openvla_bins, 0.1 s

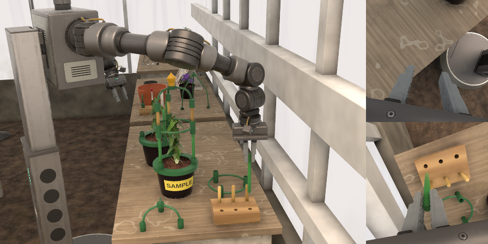R 224 121 1339, 5 94 34, -100 4 5, 11. L -323 -122 2111, 37 93 -6, -73 26 -63, 40. Base. Camera 805, -4 -94 -34

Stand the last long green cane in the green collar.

122 113 138 128 128 128 0 128 128 128 128 128 128 92 128 128 128
